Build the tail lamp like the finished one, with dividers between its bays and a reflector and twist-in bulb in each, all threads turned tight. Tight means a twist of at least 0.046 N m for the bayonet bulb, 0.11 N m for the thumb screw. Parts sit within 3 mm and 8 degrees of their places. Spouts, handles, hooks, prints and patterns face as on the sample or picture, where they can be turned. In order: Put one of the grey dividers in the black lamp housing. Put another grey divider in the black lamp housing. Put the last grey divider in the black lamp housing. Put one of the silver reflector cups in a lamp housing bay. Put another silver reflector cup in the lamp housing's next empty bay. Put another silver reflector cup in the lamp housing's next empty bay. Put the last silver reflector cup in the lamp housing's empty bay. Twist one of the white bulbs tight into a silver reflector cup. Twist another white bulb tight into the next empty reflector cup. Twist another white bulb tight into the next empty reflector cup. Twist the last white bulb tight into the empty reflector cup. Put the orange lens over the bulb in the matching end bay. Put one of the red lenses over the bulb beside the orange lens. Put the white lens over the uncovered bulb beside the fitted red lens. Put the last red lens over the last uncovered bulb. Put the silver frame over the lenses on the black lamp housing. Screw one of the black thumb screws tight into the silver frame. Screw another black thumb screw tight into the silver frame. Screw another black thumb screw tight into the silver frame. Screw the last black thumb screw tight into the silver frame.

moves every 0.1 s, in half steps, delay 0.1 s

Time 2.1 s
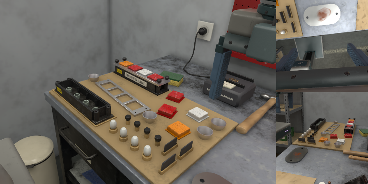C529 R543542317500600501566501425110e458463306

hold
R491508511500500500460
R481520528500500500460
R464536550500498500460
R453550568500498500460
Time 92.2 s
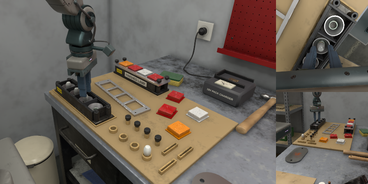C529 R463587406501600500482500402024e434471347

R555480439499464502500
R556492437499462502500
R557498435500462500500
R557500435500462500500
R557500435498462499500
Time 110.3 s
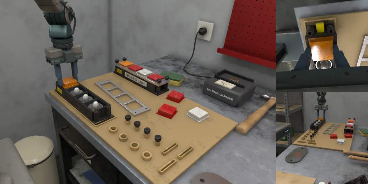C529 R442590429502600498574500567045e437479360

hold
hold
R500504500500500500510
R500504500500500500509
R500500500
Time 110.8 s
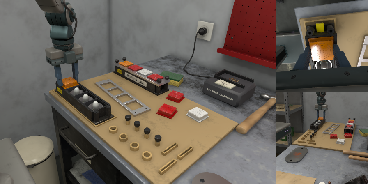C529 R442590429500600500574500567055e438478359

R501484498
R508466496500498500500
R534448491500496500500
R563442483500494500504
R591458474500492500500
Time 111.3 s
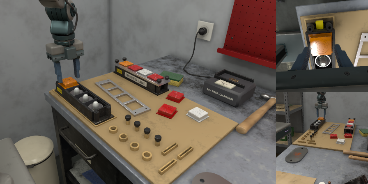C529 R445584428500600500573500568054e439476356

R604480469500490500500
R612496470500490500500
R612500470498490499500
R612500470498490499500
R610500468500490500500
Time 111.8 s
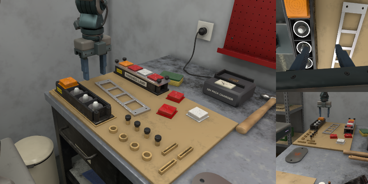C529 R471579421500600500567500574058e449473350

R610500468500490500500e537504498
R610500468500490500500
R610500471498490499500
R612500470500490500500
R613502468500488500500
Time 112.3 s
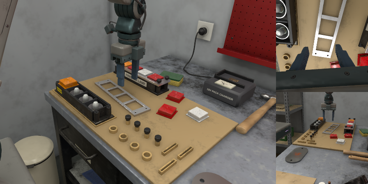C529 R499579413500600500560500580058e460475349

R610506468500490500500
R602526472498490499500
R588546474500492500500
R559562482501494498500
R530564490
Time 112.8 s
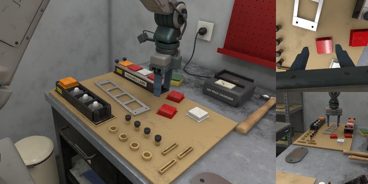C529 R525584406499600500552500585058e474481350

R510546497
R502522501
R500506500500500500500
hold
hold
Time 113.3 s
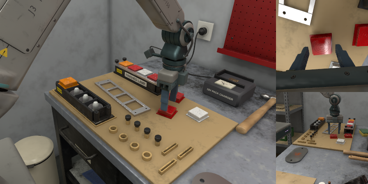C529 R529593405500600500552500586058e479485353

hold
R500510500
R498522499
R498528499e502512514
R498524499
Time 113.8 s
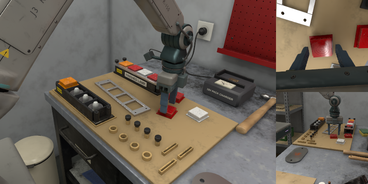C529 R529596405500600500552500586058e479486354

R500516500
hold
hold
R500498500500500500482
hold
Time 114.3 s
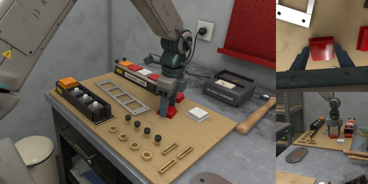C529 R529599405500600500552500586046e480487355

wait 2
R500498500
R498486499500500500490
R496468499
R480444503498502499500
R462428506498504499500
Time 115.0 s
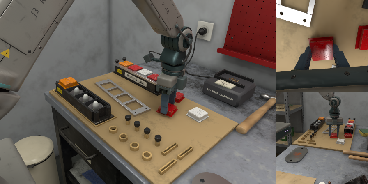C529 R529596404500600500552500586045e479486354

R433438512497508500500
R411460515496510499500
R397482519496510499500
R394494520496510499500
R393500518496512499500
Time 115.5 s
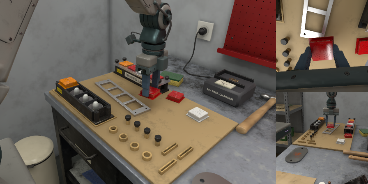C529 R511584408501600498557501582045e466477350

R393500518496512499500
R393498518496512499500
R393500518496512499500
R393500518497512500500
R393500518497510500500e452498506
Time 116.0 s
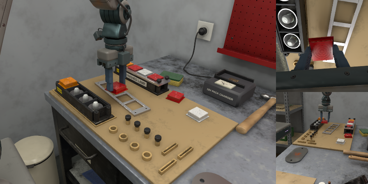C529 R484583412502600494566504575045e453474351

R393500518494510501500
R395500518494510501500
R412500516497510500500
R434500510497508500500
R461504505
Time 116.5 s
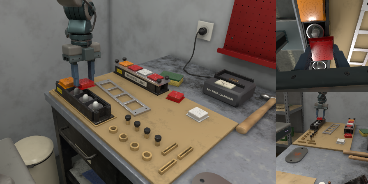C529 R458584417501599490572506569045e443474353

R485506503500502500500
hold
R501500498
hold
hold
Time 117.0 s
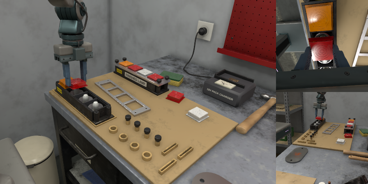C529 R453584417501599489574506567045e441475353

R500508500
R500516500
R499520502
R499516502
R499512502
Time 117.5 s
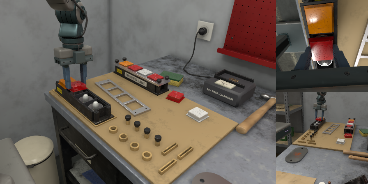C529 R452588418501599489574507567045e441476355

R500508500
R502504501
R503502502
R502502504502498497500
R500502503508498493500
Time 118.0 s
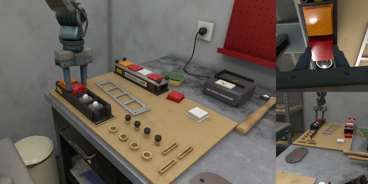C529 R452589418501599489574506567045e441476356

R497504500508498493500
R497502500507500498500
R497502500506500502500
R498504499508500506500
R500504497508500506500
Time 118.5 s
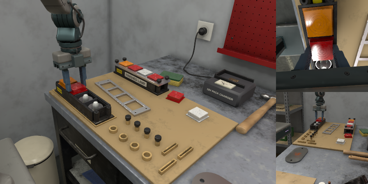C529 R452589419504600496573500568045e440475354

R501506498506500505500
R501504498503500502500
R501504498502500501500
hold
hold
R501504498500500500510
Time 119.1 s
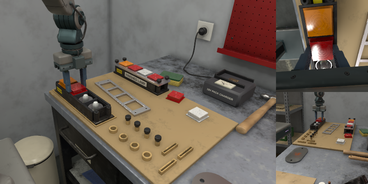C529 R452590418500600500574500568045e442474352

R501504498500500500509
R500502500
hold
R500496500
R503484500
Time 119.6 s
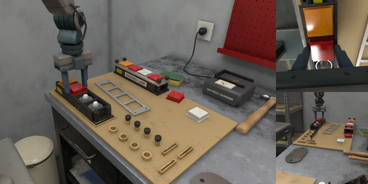C529 R452590418500600500574500568054e442474353

R510468497
R535450494
R566444490500500500504
R594458486500502500500
R609480483
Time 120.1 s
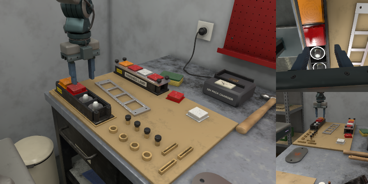C529 R461580417500600500573500568058e444472347

R616496480500502500500
R615500482500502500500
R613500481e536510512
R613500481498502499500
R615500482500504500500
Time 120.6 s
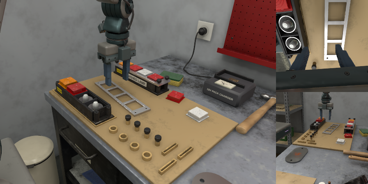C529 R490579412500600500575500567058e454472347

R616500480
R614500479500502500500
R613500481
R613500484498502499500
R615502482
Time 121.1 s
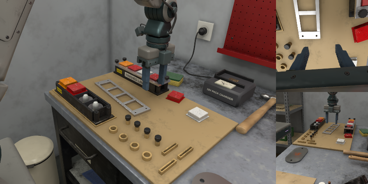C529 R519579407499600500576500565058e466477350

R615502482501502498500
R613506481501502498500
R607524482
R592548485500502500500
R563564490e544548521
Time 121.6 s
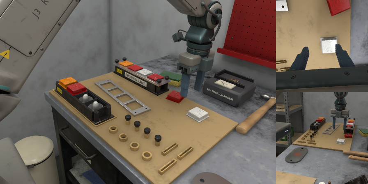C529 R548582403500600500577500564058e482487353

R532564494
R508544499
R500522500
R500508500
hold
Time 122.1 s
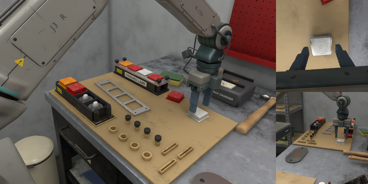C529 R554593402500600500577500564058e490495357

R500500500
hold
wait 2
R498510499
R498520496
R498528496
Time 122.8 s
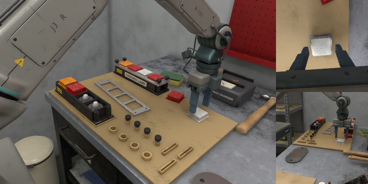C529 R554594402500600500577500564058e490495357

R500524497
R500516500
hold
hold
R500498500500498500482
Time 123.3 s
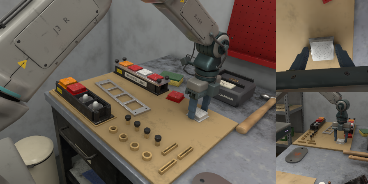C529 R554599402500600500577500564058e491497358

hold
R500500500500500500500
hold
R500498500
R500484500500500500490
R496466499
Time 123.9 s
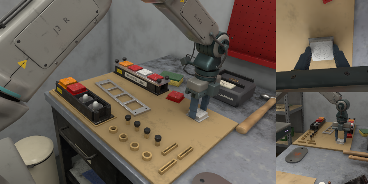C529 R554599402500600500577500564045e491497358

R479442501
R458428503497500500500
R429438504
R405462505497498500500
R394484507496498499500
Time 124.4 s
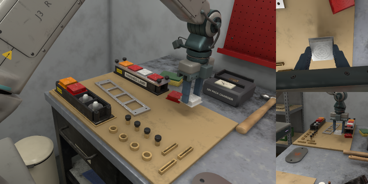C529 R543585402500600499577500564045e483488354

R390494506494498501500
R390500506494498501500
R388498508
R388498508497498500500
R390498506496498502500e442478491
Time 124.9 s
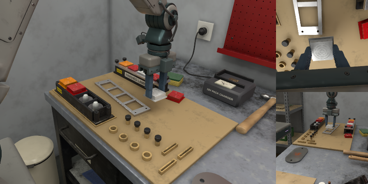C529 R515583404501600496576502565045e467478351

R391500507494498501500
R390500506
R388500508497498500500
R390500506497498500500
R391500507494498501500
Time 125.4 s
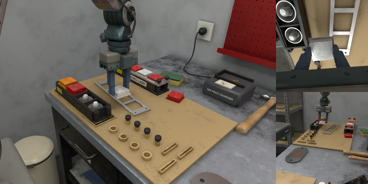C529 R487583405501600492575505566045e454473348

R391500507
R407500507497498500500
R429500504497498500500
R460502502
R482504501
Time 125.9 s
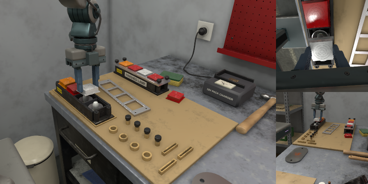C529 R463583407501599489574507567045e445471347

R496504499
hold
hold
hold
R502508501
R500518503
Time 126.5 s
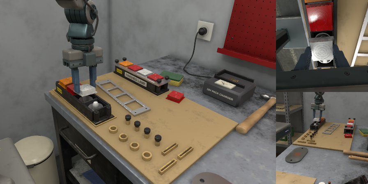C529 R462584407501599489574507567045e444471347

R500520503
R499516502
R497512500
R499508502
R500504503
